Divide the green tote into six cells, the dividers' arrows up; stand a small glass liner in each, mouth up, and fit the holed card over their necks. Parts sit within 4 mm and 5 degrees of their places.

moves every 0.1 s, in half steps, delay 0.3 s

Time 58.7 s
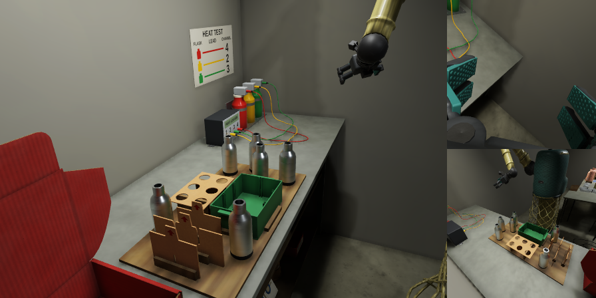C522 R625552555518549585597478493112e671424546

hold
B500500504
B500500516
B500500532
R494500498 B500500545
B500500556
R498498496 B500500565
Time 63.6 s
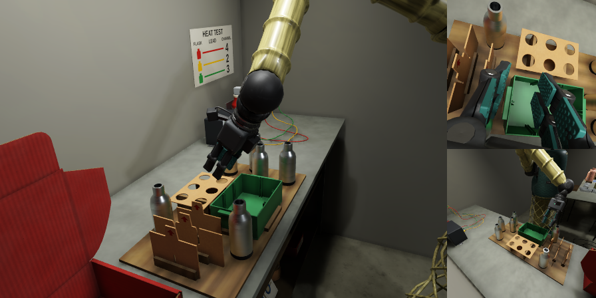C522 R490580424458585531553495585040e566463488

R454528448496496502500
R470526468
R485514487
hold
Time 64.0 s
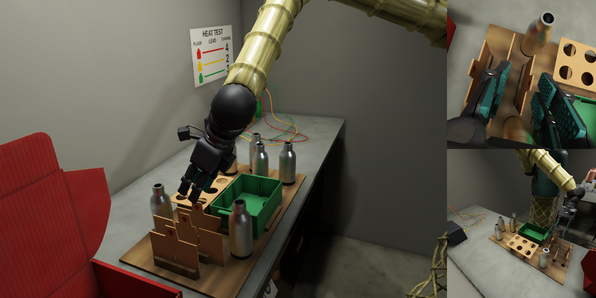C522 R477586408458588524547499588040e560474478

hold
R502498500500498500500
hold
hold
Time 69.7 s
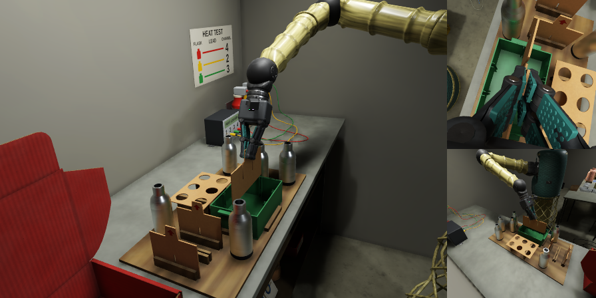C522 R513582453477587456412500547002e600493564

hold
R500500498
hold
hold
hold
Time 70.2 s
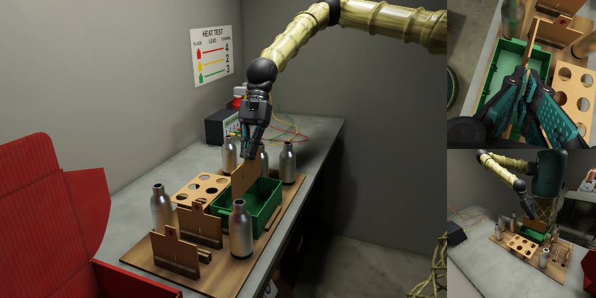C522 R513582453477587456412500547002e600493564

R500508498
R500516498
R500520498
R500518498
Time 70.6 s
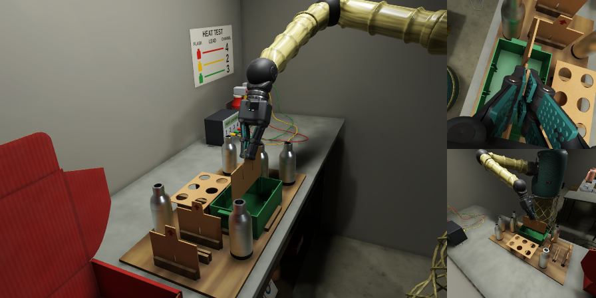C522 R513583453477587456412500547002e599493564

R500524498
R500534498
R498548498
R498554498
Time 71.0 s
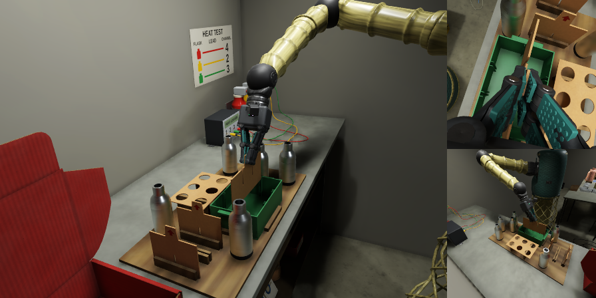C522 R513588453477587456412500547003e599495564

R502550498
R502542498
R500528500
R500516500
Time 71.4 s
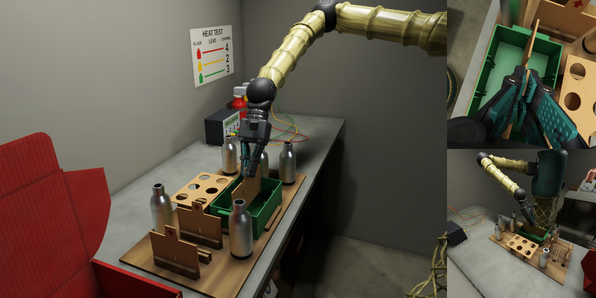C522 R513599452477587456412501547003e595499562

R500506500
hold
hold
R500502498500500500512
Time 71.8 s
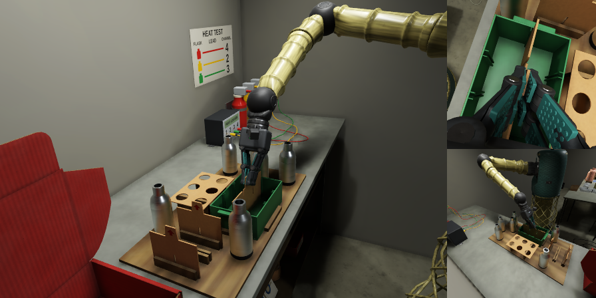C522 R513603452477587456412500547003e594501562

hold
hold
hold
hold
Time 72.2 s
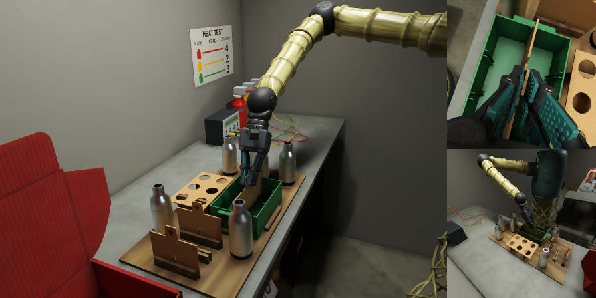C522 R513604452477587456412500547018e594501561

hold
hold
R500480500
R502458500
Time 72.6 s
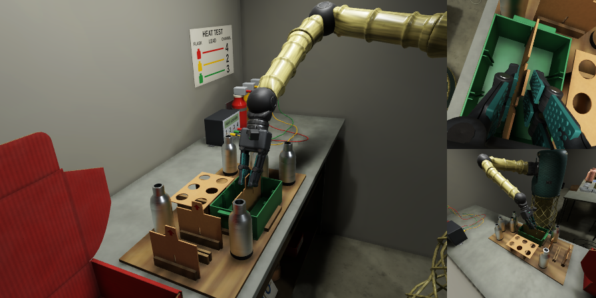C522 R513603452477587456412500547018e594501561

R502446500
R498444496500500500505
R489458485500504500500
R482476474500512500508
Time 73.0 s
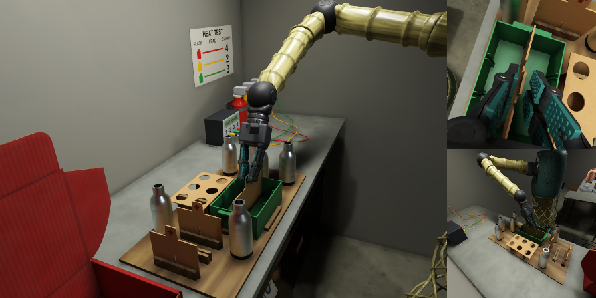C522 R513596453477587456412500547018e596498563

R478486468500522500500e476480472
R478492468500530502503
R480494472500534502500
R482494474500536502504
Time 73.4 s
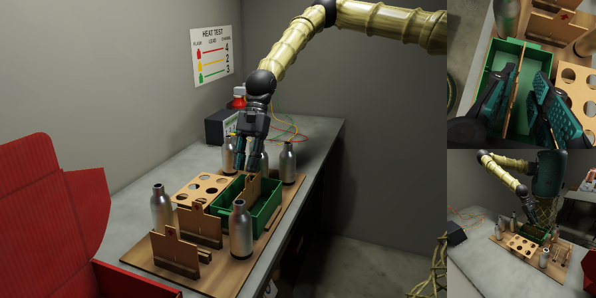C522 R509589448473587458416500555026e594493559

R482498474500536502500
R482498474500534502503
R482496476500534502500
R484498477500536502503
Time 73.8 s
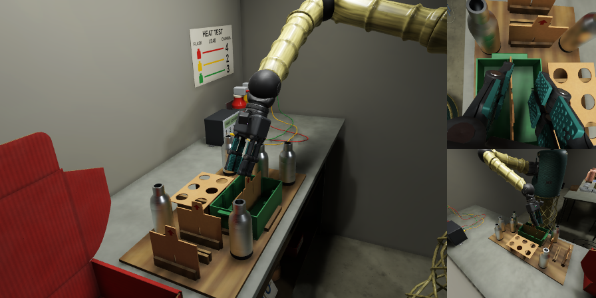C522 R505589442462586467434500575033e588487551

R484498477500536502500
R482500476500534502500
R482500476500534502500
R484500475500536502500
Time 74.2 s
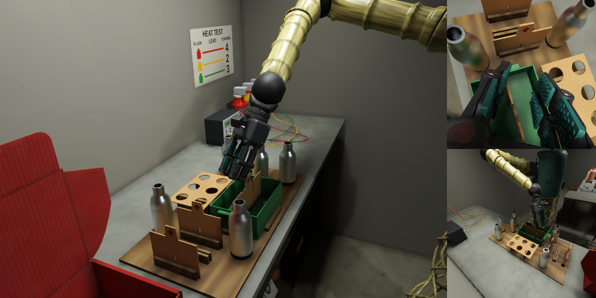C522 R501588437454586478456500590039e582485543

R484500475500536502500
R484500477500534502500
R484500477500534502500
R484500477500534502500
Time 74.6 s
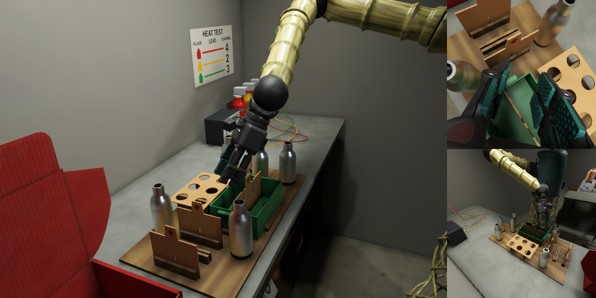C522 R497588432449585490482500598039e575486534

R484500477500536500500
R484500477500536500500
R484502475502534502500
R482502474502534502500e472512444
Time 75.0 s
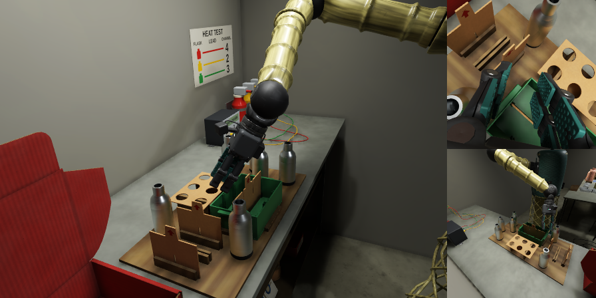C522 R494588427448585504509501600039e568486523

R480502472500534502500
R478506470500532502500
R478510470500524502500
R482514473500514502500
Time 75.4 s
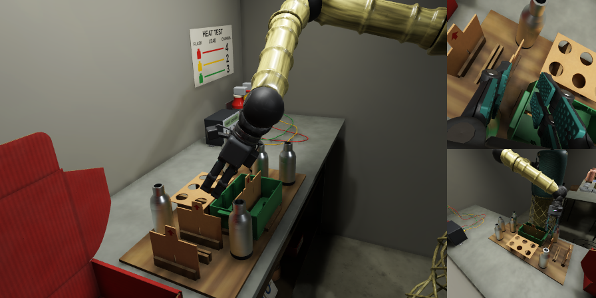C522 R490589421450585517535501594039e562489510

R491510483500506500500
hold
hold
hold
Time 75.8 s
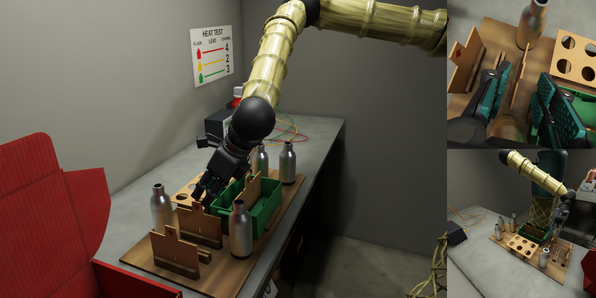C522 R486592416452585524547501588039e559492501

R500514500500500502491
R500530502500500502483
R500542502
R500544500
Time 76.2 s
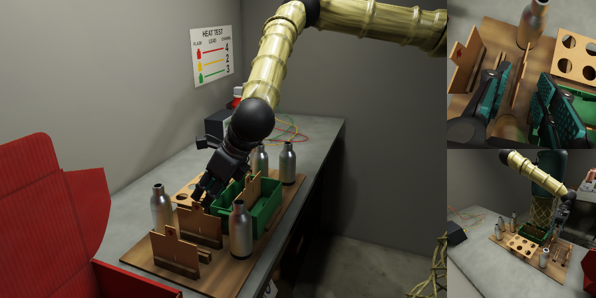C522 R486593416452585524547502588038e558492501

R500542498
R500532500
R500520500
R502512500
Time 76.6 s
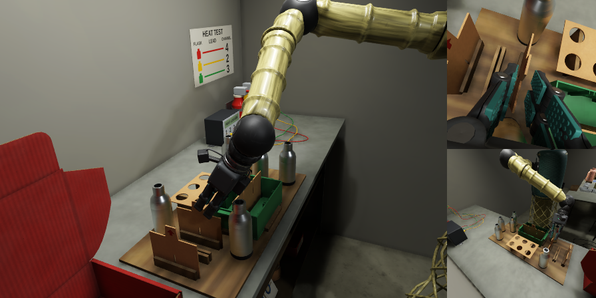C522 R486602416452584524547502588022e557497499

hold
hold
R500498500500500500478
hold
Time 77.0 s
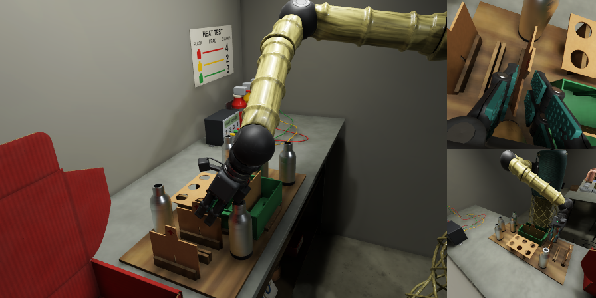C522 R486605416452584524547502588022e556499499

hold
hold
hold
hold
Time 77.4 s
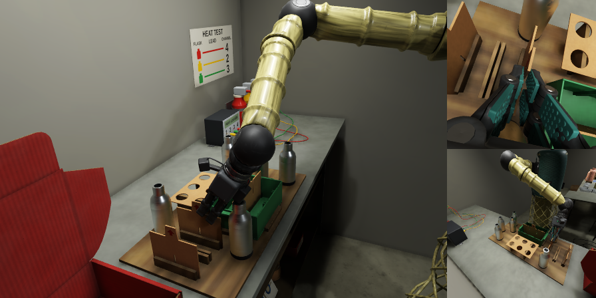C522 R486605416452584524547502588003e556499499

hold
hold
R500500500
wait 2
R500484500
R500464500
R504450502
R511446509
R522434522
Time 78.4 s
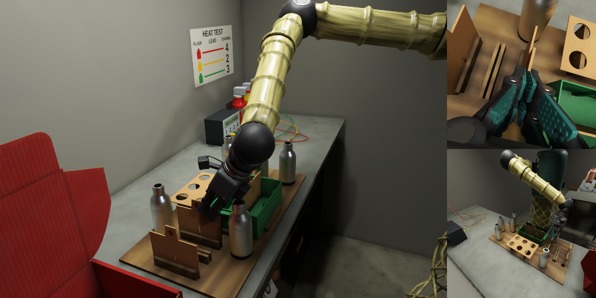C522 R486601416452584523546502589004e557497500

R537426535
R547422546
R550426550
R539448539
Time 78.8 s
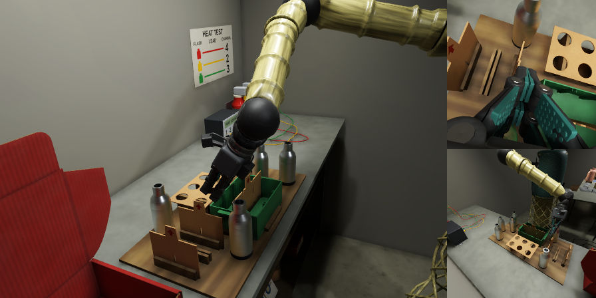C522 R491587421451584523546502589000e562487507

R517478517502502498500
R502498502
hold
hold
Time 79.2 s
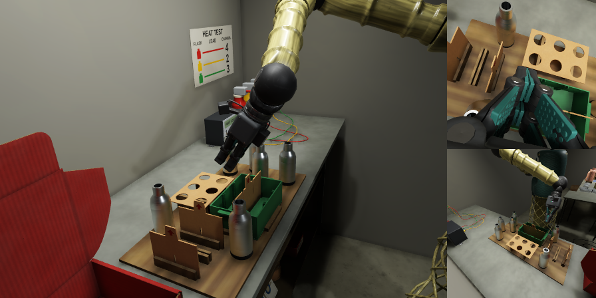C522 R499576429451584523546502589000e568479517

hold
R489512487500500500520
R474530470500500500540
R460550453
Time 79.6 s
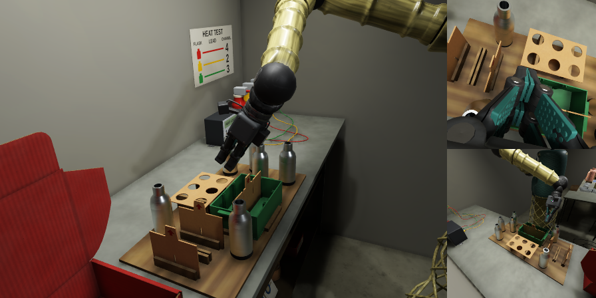C522 R498576429452584524547501588000e568479516

R452560446
R459554455
R474540470
R489520485
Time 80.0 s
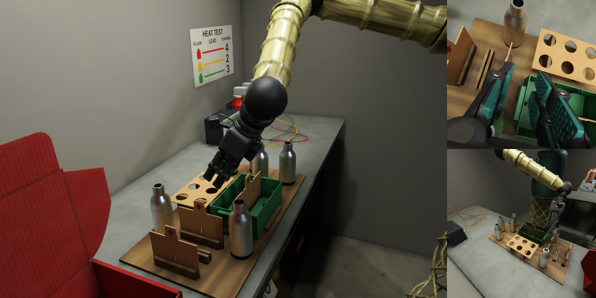C522 R490586420452585525547501588040e561486505

hold
hold
hold
R500514500500498500490
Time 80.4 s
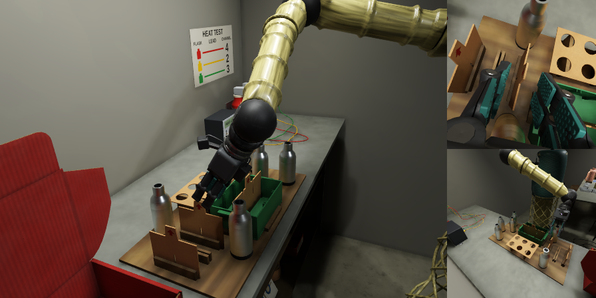C522 R487591416452584524547501588040e559490500

R500530500500498500482
R500542500
R498544500
R500540500
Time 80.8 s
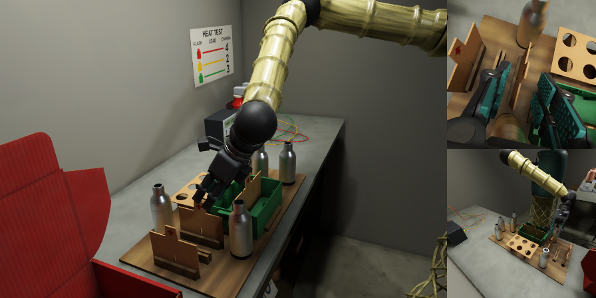C522 R487595416452584524546501589025e558492500

R500534500
R500520500
R500510500
R502504498
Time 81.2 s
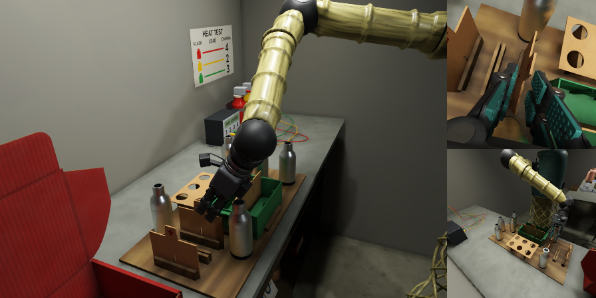C522 R486604416452584524546501589022e557497498

R502502498
hold
R500500500500500500478
hold
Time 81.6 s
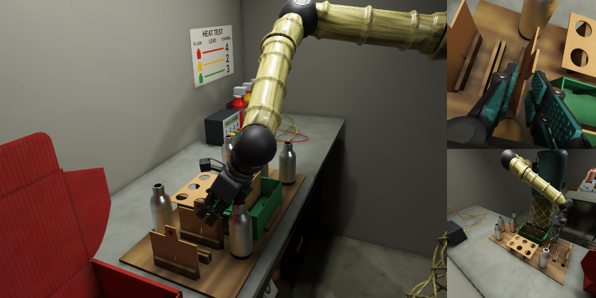C522 R487605416452584524546501589022e556498498

hold
hold
hold
hold
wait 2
